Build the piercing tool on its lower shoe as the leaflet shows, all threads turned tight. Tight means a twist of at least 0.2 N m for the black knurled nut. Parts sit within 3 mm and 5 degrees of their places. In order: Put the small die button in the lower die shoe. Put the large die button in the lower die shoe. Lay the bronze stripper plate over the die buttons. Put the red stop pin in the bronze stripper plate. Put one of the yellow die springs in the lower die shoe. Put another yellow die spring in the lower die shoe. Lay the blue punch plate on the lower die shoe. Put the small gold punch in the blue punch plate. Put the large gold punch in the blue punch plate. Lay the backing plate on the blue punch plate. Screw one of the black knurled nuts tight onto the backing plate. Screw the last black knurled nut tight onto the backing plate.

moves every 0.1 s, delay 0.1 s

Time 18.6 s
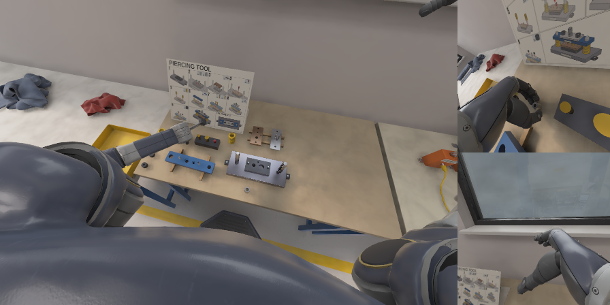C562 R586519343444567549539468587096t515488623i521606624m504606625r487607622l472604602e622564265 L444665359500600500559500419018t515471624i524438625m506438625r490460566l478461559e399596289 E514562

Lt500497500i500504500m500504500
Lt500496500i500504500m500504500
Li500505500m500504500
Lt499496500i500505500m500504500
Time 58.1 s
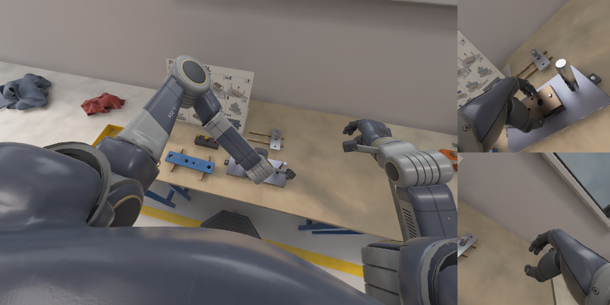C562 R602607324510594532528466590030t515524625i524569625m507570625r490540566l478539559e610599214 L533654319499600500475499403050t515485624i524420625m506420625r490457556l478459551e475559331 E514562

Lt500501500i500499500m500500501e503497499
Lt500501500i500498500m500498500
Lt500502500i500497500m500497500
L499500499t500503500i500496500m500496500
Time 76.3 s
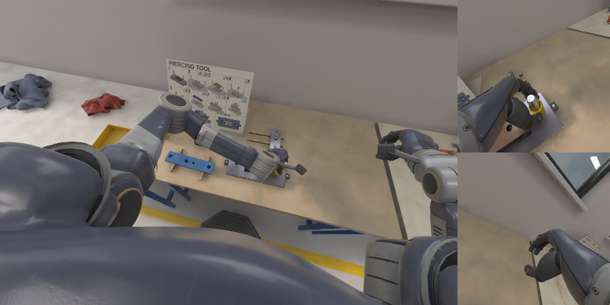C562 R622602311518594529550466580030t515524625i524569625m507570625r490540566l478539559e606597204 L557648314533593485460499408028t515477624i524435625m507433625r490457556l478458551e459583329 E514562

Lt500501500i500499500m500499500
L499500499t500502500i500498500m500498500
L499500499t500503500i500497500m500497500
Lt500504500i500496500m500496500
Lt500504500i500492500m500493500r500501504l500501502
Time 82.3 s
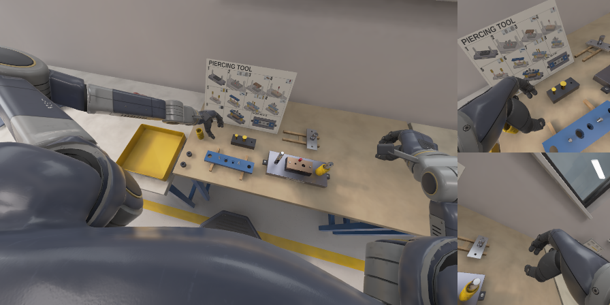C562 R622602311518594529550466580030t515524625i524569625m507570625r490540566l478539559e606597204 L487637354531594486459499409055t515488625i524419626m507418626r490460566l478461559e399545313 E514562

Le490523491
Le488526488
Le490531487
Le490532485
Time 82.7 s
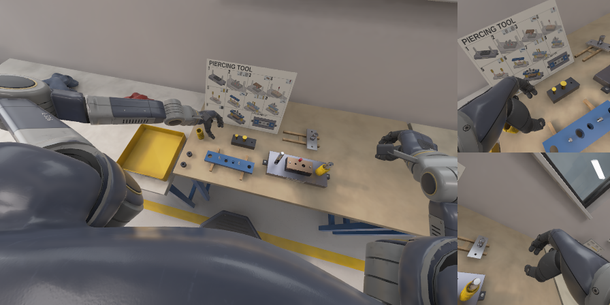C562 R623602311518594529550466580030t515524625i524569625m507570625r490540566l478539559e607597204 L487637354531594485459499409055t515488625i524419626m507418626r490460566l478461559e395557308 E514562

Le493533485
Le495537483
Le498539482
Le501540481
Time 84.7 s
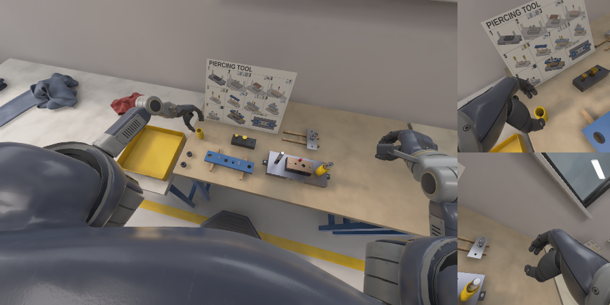C562 R623603311518594529550466580030t515524625i524569625m507570625r490540566l478539559e607597204 L463643367531594486459500409055t515488625i524419626m507418626r490460566l478461559e396597283 E514562

hold
hold
L500509498t500495500i500505500m500506500
L500519498
L500524499t500495500i500506500m500506500
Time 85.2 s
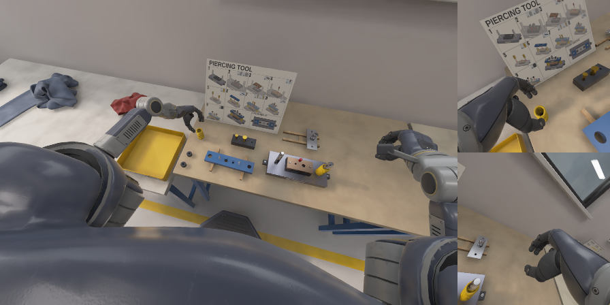C562 R623603311518594529550466580030t515524625i524569625m507570625r490540566l478539559e607597204 L463647367531594486459500409050t515486625i524421626m507421626r490460566l478461559e398599282 E514562

L500523499t500496500i500506500m500506500e505507499
L500518499t500496500i500506500m500506500
L500512499t500496500i500506500m500506500
L499505499t500495500i500506500m500506500
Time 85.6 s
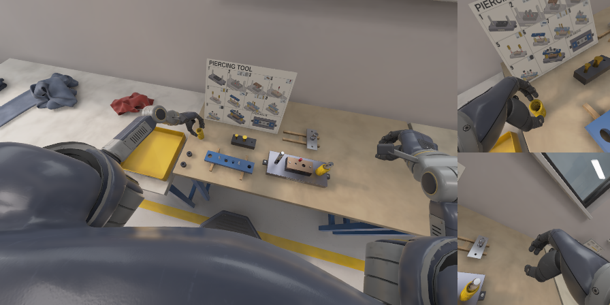C562 R623602311518594529550466580030t515524625i524569625m507570625r490540566l478539559e607597204 L463655367531594486459500409038t515481625i524428626m507429626r490460566l478461559e400601282 E514562

Lt500495500i500506500m500501500
L500499499500499500500t500495500i500507500
Lt500498499i499503499m500503499
Lt501492498i499504498m499506498r500500499l501500499
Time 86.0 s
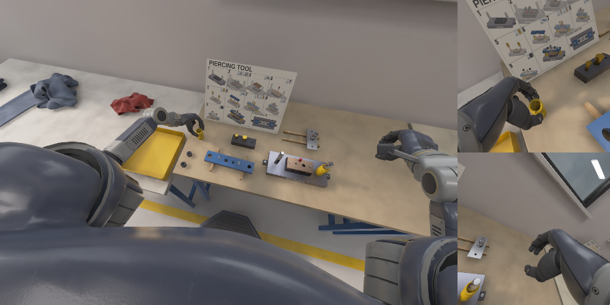C562 R622602311518594529550466580030t515524625i524569625m507570625r490540566l478539559e607597204 L463656367531594486460500408030t515478625i525434626m507431626r490460566l478461559e400601282 E514562

Lt502486497i498506498m499508498r500500497l501499497
Lt502484497i499507498
Lt501490498i499505499m500504499r500500497l501500497
Lr500500497l501500498
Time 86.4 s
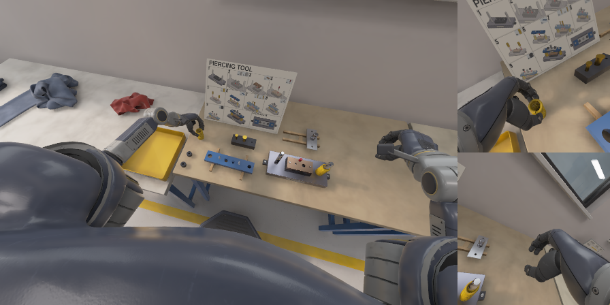C562 R623602311518594529550466580030t515524625i524569625m507570625r490540566l478539559e607597204 L463656367531594486460500408028t515477624i524434625m506433625r490460563l479460557e400601282 E514562

Ll500500498
L500497498r500500497l500500498
L503483497
L510467495r500499497l500499498
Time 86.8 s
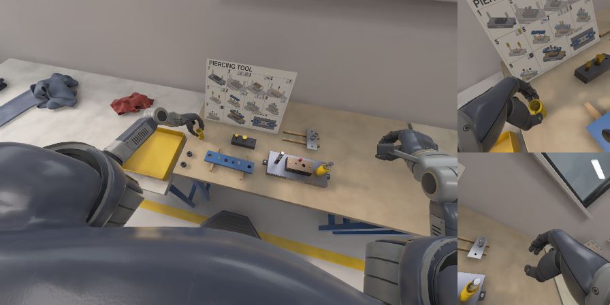C562 R623602311518594529550466580030t515524625i524569625m507570625r490540566l478539559e607597204 L463655367531594486460500408028t515477624i524434625m506433625r490460560l479460554e399601281 E514562

L525459488e493488508
L540460481t500489497i499506498m500505498r500499498l500499498e497490513
L549465477t501487497i499507498m500506498r500499498
L553469476t501486497m500507498l500499499
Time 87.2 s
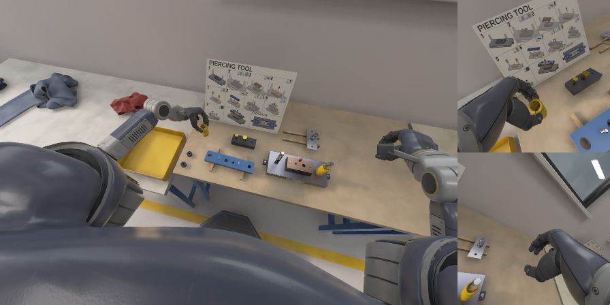C562 R623602311518594529550466580030t515524625i524569625m507570625r490540566l478539559e607597204 L476639361531594486460500408028t515477624i524434625m506433625r490459557l478459552e398597286 E514562

L556474475r500499499
L556476474r499498499e522502531
L556477474e527500535
L556477474e533499537
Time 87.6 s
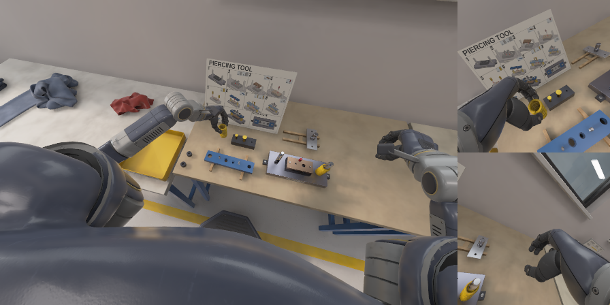C562 R622602311518594529550466580030t515524625i524569625m507570625r490540566l478539559e607597204 L500627351531594486460500408028t514477624i524434625m506434626r490457556l478458551e407598299 E514562

L556478474e540498539
L556478474e546495539
L556478474e551491538
L556478474e556488534
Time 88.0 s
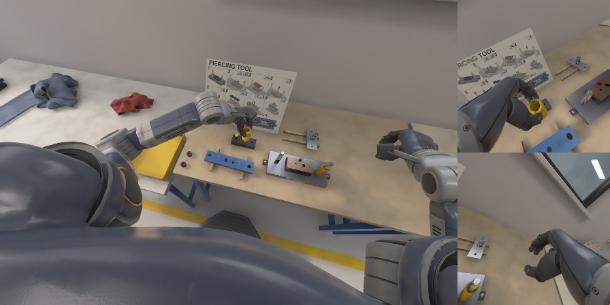C562 R622602311518594529550466580030t515524625i524569625m507570625r490540566l478539559e607597204 L525618340531594486460500408028t514477624i524434625m506434626r490457556l478458551e427596316 E514562

L557482474e560487528
L556488474e560487520
L547500477e549493509
L535510482e535500501
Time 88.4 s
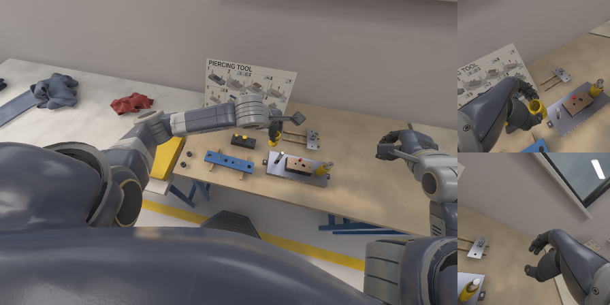C562 R622602311518594529550466580030t515524625i524569625m507570625r490540566l478539559e606597204 L549612329531594486460500408028t514477624i524434625m506434626r490457556l478458551e451591325 E514562

L518518489500501499500e516506496
L505521496
L499516499
L498509500
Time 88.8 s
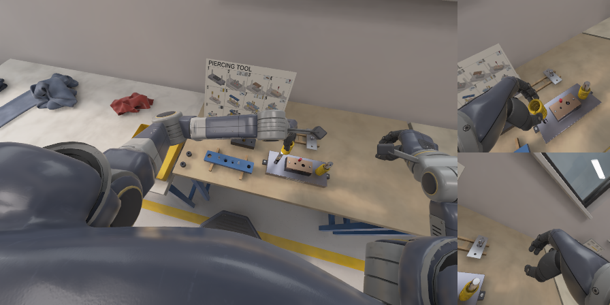C562 R622602311518594529550466580030t515524625i524569625m507570625r490540566l478539559e606597204 L556620326531594486459500409028t514477624i524434625m506434626r490457556l478458551e454594323 E514562

hold
L499500499
hold
hold
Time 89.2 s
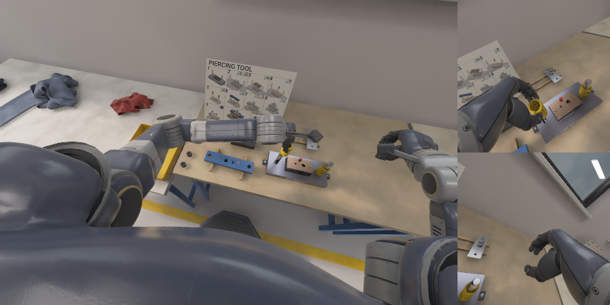C562 R622602311518594529550466580030t515524625i524569625m507570625r490540566l478539559e606597204 L557622326531594486459500409028t514477624i524434625m506434626r490457556l478458551e454595322 E514562

hold
hold
L497499499
hold
hold
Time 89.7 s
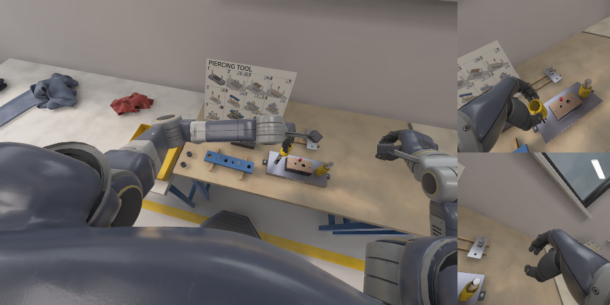C562 R622602311518594529550466580030t515524625i524569625m507570625r490540566l478539559e606597204 L556622326531594486459500409028t514477624i524434625m506434626r490457556l478458551e454595322 E514562

L498499500
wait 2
L499507500502500504500
L500516501503500507500
L501523501502500505500
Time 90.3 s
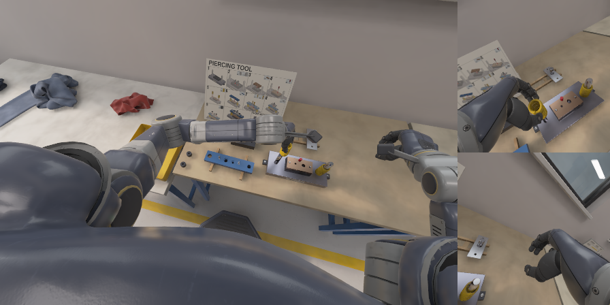C562 R622602311518594529550466580030t515524625i524569625m507570625r490540566l478539559e606597204 L556624326527595488459500409028t514477624i524434625m506434626r490457556l478458551e456595322 E514562

L499527500e498507495
L498529499e495509493
L498529500e495511492
L498528499e496511492
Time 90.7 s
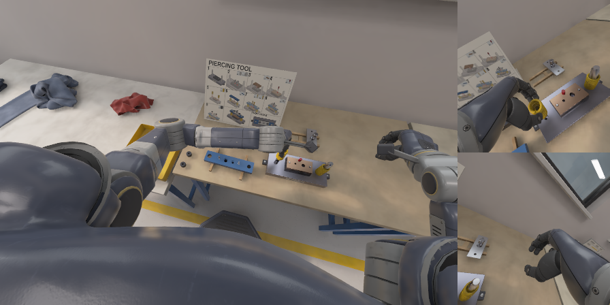C562 R622603311518594529550466580030t515524625i524569625m507570625r490540566l478539559e606597204 L556637326525596488459499409028t514477624i524434625m506434626r490457556l478458551e454599319 E514562

L498526499e497510492
L499521499t500486497m500507497e498507494
L499515499
L498507500
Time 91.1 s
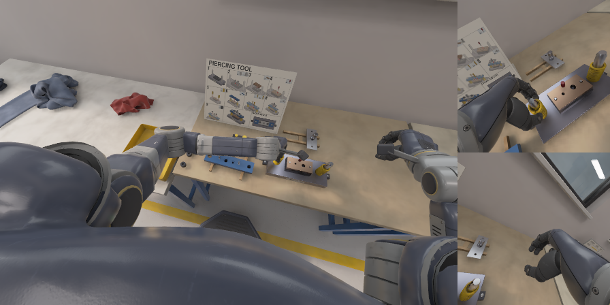C562 R622602311518594529550466580030t515524625i524569625m507570625r490540566l478539559e606597204 L556647327525596489459500409028t514477624i524434625m506434625r490457556l478458551e453602317 E514562

hold
hold
hold
hold
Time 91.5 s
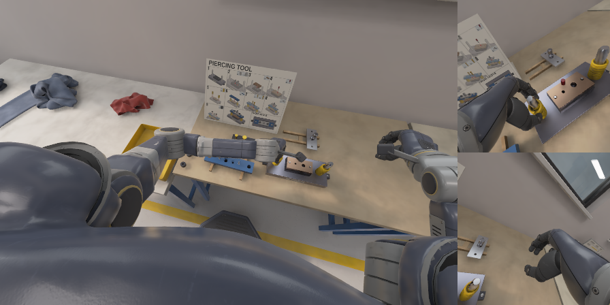C562 R622602311518594529550466580030t515524625i524569625m507570625r490540566l478539559e606597204 L556649327525596489459500409028t514477624i524434625m506434625r490457556l478458551e453603316 E514562

hold
L500498499
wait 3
L499500500t501493499i500503500m500504499
L499501500t499500500i500501500m500501500
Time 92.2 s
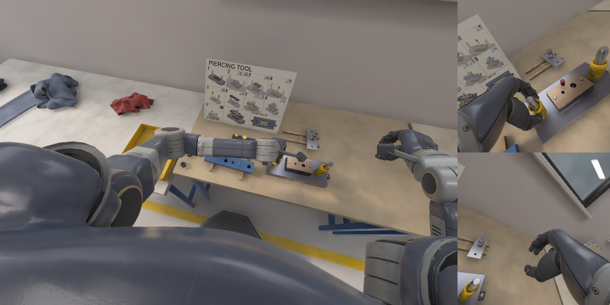C562 R622602311518594529550466580030t515524625i524569625m507570625r490540566l478539559e606597204 L556648327525596489459500409028t514477624i524434625m506434625r490457556l478458551e453603316 E514562

Lt500501500i500498500m500498500
Lt500502500i500497500m500497500
Lt500503500i500496500m500496500
Lt501506500i500492500m500493500r500501502l500501501
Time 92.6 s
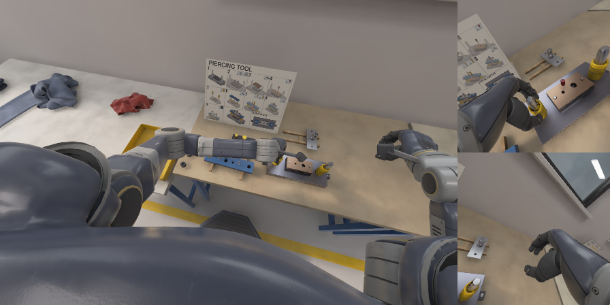C562 R622602311518594529550466580030t515524625i524569625m507570625r490540566l478539559e606597204 L556649327525596489459500409033t513479624i524432626m506431626r490457556l478458551e454603316 E514562

Lt501504500r501503503l501503503
Rt500499500i500502501 Lt501501500r500501505l501502505
Rt500493501i500510502m500505501r500499504l501500501 Lt501499500r500501503l501501503
Rt500480502i499519502m499516502r500499521l502497511 Lr500500502l500500502
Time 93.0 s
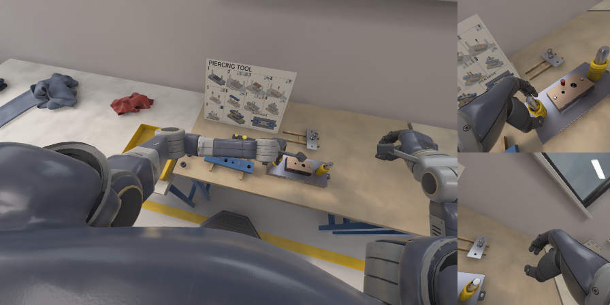C562 R622602311518594529550466580032t515524625i524570626m507570625r490540566l478539559e606597204 L556649327525596489459500409043t514483624i524425626m506425626r490459560l479461555e454603316 E514562

Rt500470499i498529499m498523502r497522548l500507536 Lr500500502l500500502
Rt500472497i497526497m498525500r496559550l495538547 Lr500500502
Rt500482497i498517497m498522498r497560532l491565530 Lr500500502
Rr500540508l493552509 Lr500500502l501500502
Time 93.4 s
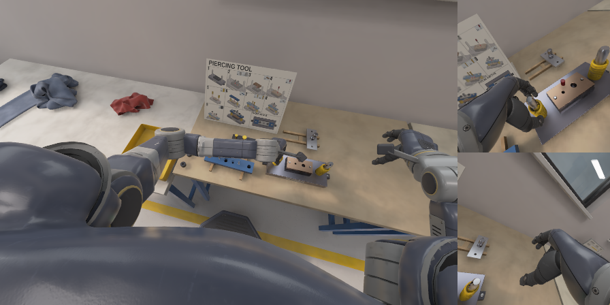C562 R622602311518594529550466580092t515493624i521602625m505596627r486576621l477559606e606597204 L556649327525596489459500409043t515482624i524425626m506425626r490459563l478461557e454603316 E514562

Rr501518498l498527495 Lr500500502
Rr501509498l500511495 Lr500500502
Re504494498 Ll500500501
Re511481493 Lr500501501
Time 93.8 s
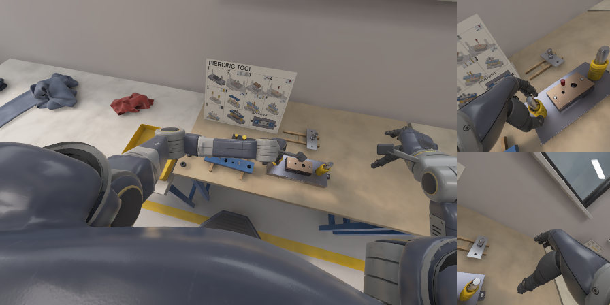C562 R622602311518594529550466580096t515488623i521605625m504606626r487606622l472602604e607596204 L556649327525596489459500409043t515482624i524425626m506425626r490459565l479461559e454603316 E514562

Re516470490
Re516465490
Re515464492
Re514464494
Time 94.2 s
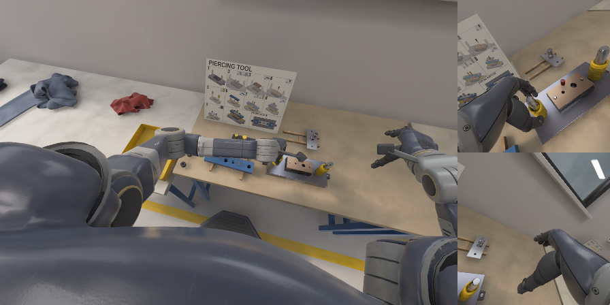C562 R622603311518594529550466580096t515488623i521605625m504606626r488607621l472605602e613582199 L556649327525596489459500409043t515482624i524425626m506425626r490460566l479461559e453603316 E514562

Re513463496
Re511463498
Re508469500
hold
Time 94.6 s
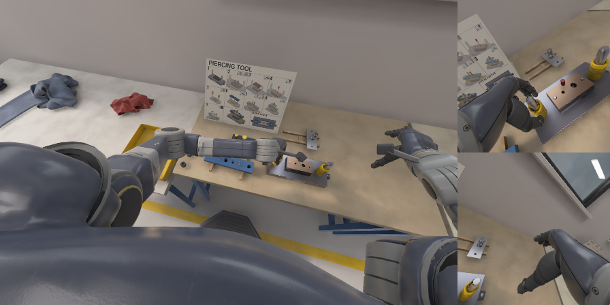C562 R622603311518594529550466580096t515488623i521605625m504606626r488607621l472605602e618567198 L556649327525596489459500409043t515482624i524425626m506425626r490460566l479461559e453603316 E514562

hold
hold
hold
hold
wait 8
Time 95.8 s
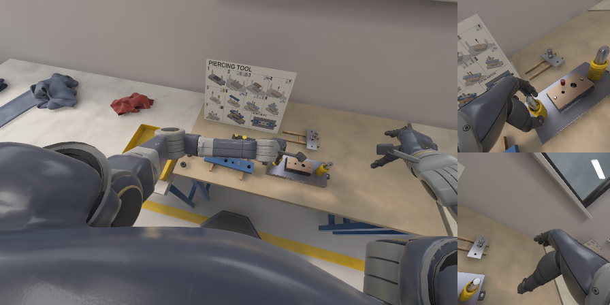C562 R622603311518594529550466580096t515488623i521605625m504606626r488607621l472605602e618567198 L556649327525596489459500409043t515482624i524425626m506425626r490460566l479461559e453603316 E514562

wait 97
R481501506499500500500t500509502i500495501m500493500r500494500l500495503e508504516 L496483499501499500500
R463503513498499501500m500490500l501492504e514509532 L490466500502498500500
R452505518497493502500t500508501m500496500r500494500e516505537 L475460505502497501500
R449505519496487502500m500496500r500495500l500498501e515499536 L458462510503496501500
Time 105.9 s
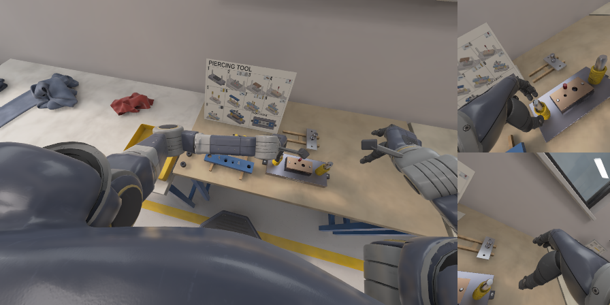C562 R609604316515595528547469582086t515497625i521596627m504598626r488601621l472597606e622569208 L551638328525597492462502408043t515482624i524425626m506425626r490460566l479461559e450600319 E514562

R451505516496481501500l500499500e511495529 L445468512504494501500e459494500
R457504513497478501500e508490520 L439475513505493502500e453495495
R463503510497477501500 L437480513506493503500e451495489
R467503509496476501500i500505498 L436483513506492503500e449494484
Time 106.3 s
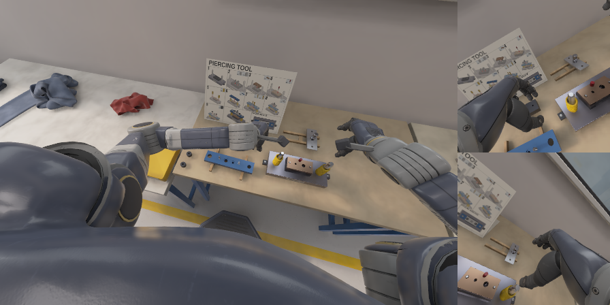C562 R591606322505597525520474595083t515498625i521595627m504596626r488597621l472596606e627564218 L527626334523597501471508405043t515482624i524425626m506425626r490460566l479461559e431598316 E514562

R469503509496476501500t500504501i500506499m500499500 L436485514506492503500e449492480
R470503509497476501500t500500499 L436485515507491504500e450490477
R471503508497476500500t500499500i500502499 L436485514507491504500e451487472
R472502507497476499500i500497500 L436485514506491504500e452484467
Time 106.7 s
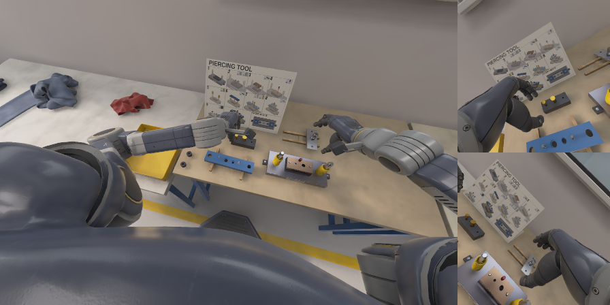C562 R577608326497598519484480597084t515499624i521600626m504596626r488597621l472596606e629553227 L499619341518597514483517403043t515482624i524425626m506425626r490460566l479461559e409594305 E514562

R472502506497476499500t500499500i500496500e501477528 L436485514506491504500e455482463
R473502505497476499500i501500500 L437485513506491504500e459481459
R474502505498477499500t500506501i500501500m500499500 L437485513506491505500e464480456
R475502505498477499500t500500499i500499500m500501500 L437484514506491505500e469478453
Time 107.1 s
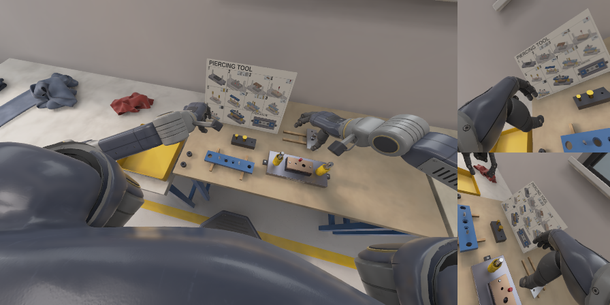C562 R566609329493599513451485586083t515499625i521598626m504595626r488597621l472596606e629546239 L472613348510596525495525403043t515482624i524425626m506425626r490460566l479461559e391585287 E514562

R474503504497476499500t500503500i500499500m500499500 L438484514505492504500e473477451
R474503503498476499500t500506501i500497501m500498500 L439485514504493504500e479477453
R474502502499476498500t500498500i500499499m500501500l500499501 L439485514504494503500e485477454
R475502502499476498500m500501500 L442486513504494503500e490479460
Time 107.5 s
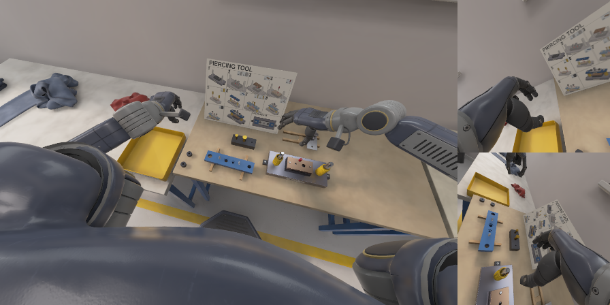C562 R555611330492599507423489563077t515503625i521595626m504594626r488597621l472597606e628553252 L445606354501595531504531405043t515482624i524425626m506425626r490460566l479461559e381575266 E514562

R475503502498476498500l500498501 L454488510503496502500
R475503501499476498500i500501500l500501500 L470492507502498501500
R475503501499476497500l500501500 L483495504501498501500
R475502500499476497500e483507535 L491497501
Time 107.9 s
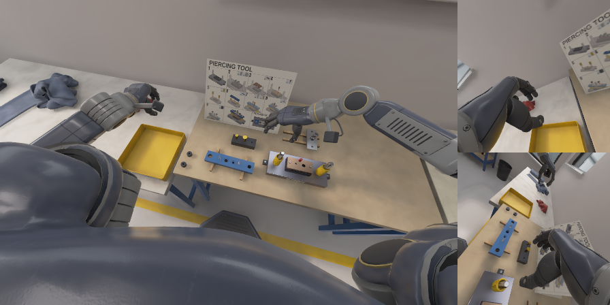C562 R544612331494600502405493532083t515498624i521596625m504596626r488597621l472597606e623559266 L430603358498594534507534406043t515482624i524425626m506425626r490460566l479461559e380570257 E514562

R475502499500476498500e482503533
R474502498500476498500 L499499499
R474503497500477498500l500501500
R474504497500477498500
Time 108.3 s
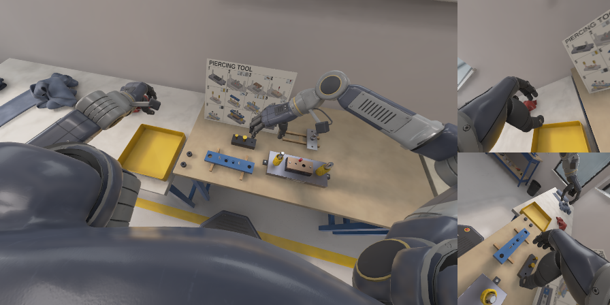C562 R532614331497600500400497496083t515498624i521596626m504596626r488597621l472596606e614561280 L429602358497594534508534406043t515482624i524425626m506425626r490460566l479461559e380569256 E514562

R475504496501476498500e473502530
R474505496501476498500e471500529
R474507496501477499500e468503528
R474509496500477499500e466504526
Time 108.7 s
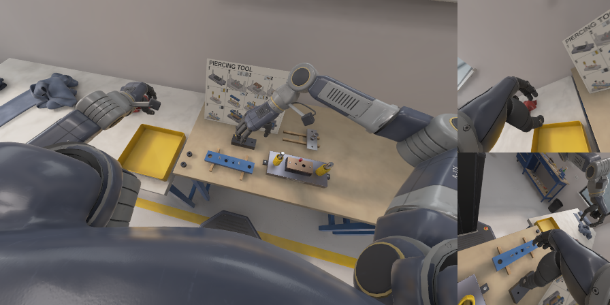C562 R521616330499600500408499461083t515498624i521596626m504596626r488597621l472597606e601562293 L429602358497594534508534406043t515482624i524425626m506425626r490460566l479461559e380570256 E514562

R475512496500476499500e464505524
R475515496500476500500e462506522
R476518497501476500500
R478522497501476500500
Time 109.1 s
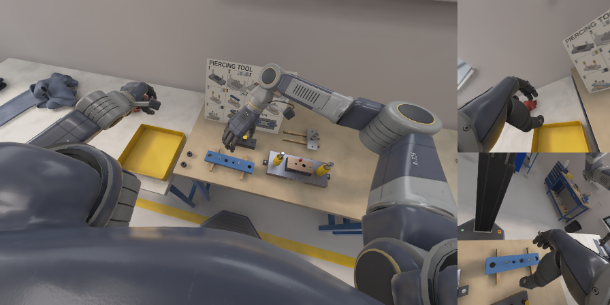C562 R510623329500600500428500430083t515498624i521596626m504596626r488597621l472597606e585564302 L429602358497594534508534406043t515482624i524425626m506425626r490460566l479461559e380569256 E514562

R480527496500476500500
R483532497500477500500
R487538497501477500500e458512507
R492540498501479500500e460512504
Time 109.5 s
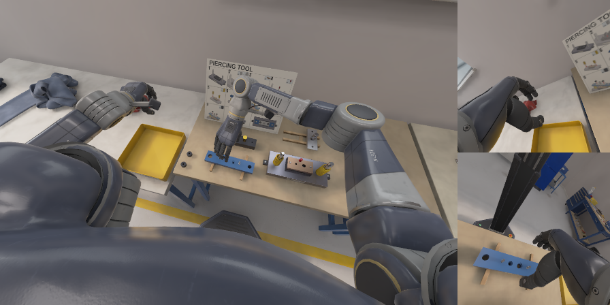C562 R502637328500600500457500410083t515498624i521596626m504596626r488597621l472597606e567570307 L429602358497594534508534406043t515482624i524425626m506425626r490460566l479461559e380569256 E514562

R496533498500485500500
R499525498500492500500
R501516499
R502509499
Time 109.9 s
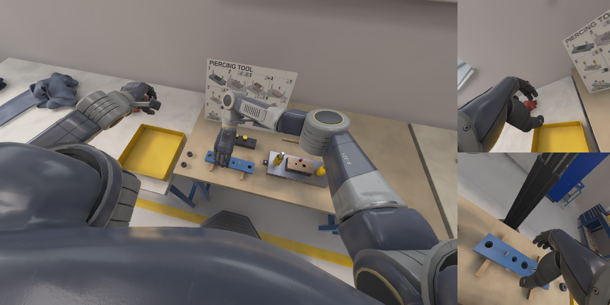C562 R501649328500600499471499404083t515498624i521596626m504596626r488597621l472597606e558575306 L429602358497594534508534406043t515482624i524425626m506425626r490460566l479461559e380570256 E514562

R501503499
hold
hold
hold
hold
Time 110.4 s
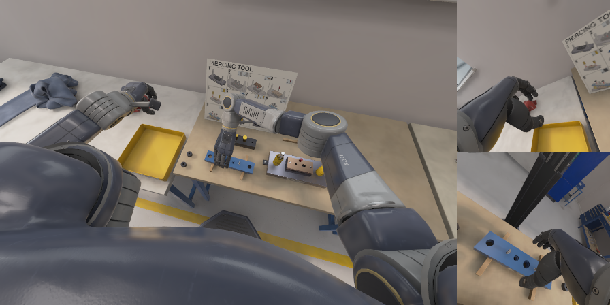C562 R501650328500600500471500404083t515498624i521596626m504596626r488597621l472597606e558576306 L429602358497594534508534406043t515482624i524425626m506425626r490460566l479461559e380570256 E514562

hold
R503500498 L502499498
L503499498
hold
L501499498
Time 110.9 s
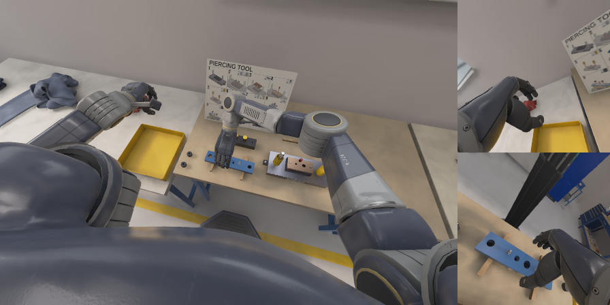C562 R501650328500600500471500404083t515498624i521596626m504596626r488597621l472597606e558576306 L430602358497594534508534406043t515482624i524425626m506425626r490460566l479461559e380570256 E514562

R501499499
R501500499t500503500i500498500m500498500r500497500
R502508498t500505500i500496500m500495500r500494500l500498501
R502520498501499501500t500505500i500496500r500494500
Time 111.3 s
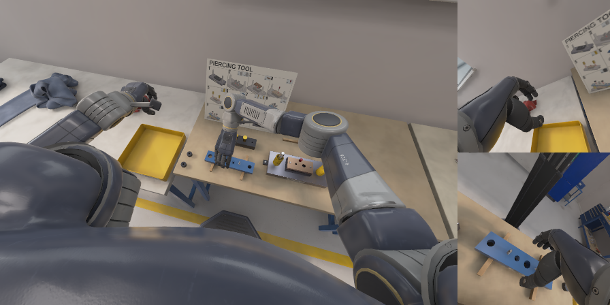C562 R502651328500600500471500404078t515501624i521594626m504594626r488594621l472597606e558577306 L429602358497594534508534406043t515482624i524425626m506425626r490460566l479461559e380570256 E514562

R501527499t500505500i500496500m500495500r500494500l500498501
R501528499t500505500i500496500m500495500r500494500l500496501
R501523498t500505500i500496500m500495500r500494500l500496502e487508497
R501516498t500505500i500496500m500495500r500495500l500496501
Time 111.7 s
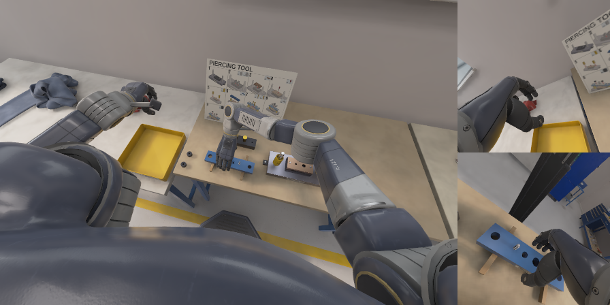C562 R502663327500600500472500404066t515507624i521588626m504587626r488586621l472592608e553582304 L429602358497594534508534406043t515482624i524425626m506425626r490460566l479461559e380570256 E514562

R501509499t500504500i500496500m500495500r500495500l500491501
Rt500504500i500496500m500495500r500495500
Rt500504500i500496500m500495500r500495500l500494500
Rt500504500i500495500m500495500r500495500l500494500
